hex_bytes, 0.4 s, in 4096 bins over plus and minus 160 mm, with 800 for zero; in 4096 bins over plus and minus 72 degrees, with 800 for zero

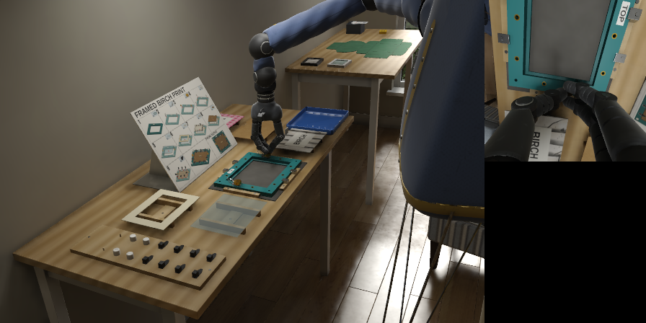R 49 718 1629, 0 100 -1, -93 1 36, 0, tips 0 -8 176, 15 5 178, -15 6 178. Base. Camera 773, -3 43 90, 100 6 0

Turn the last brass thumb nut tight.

7D781B7FC7FE801375FF6800800800800800800800800800800800800
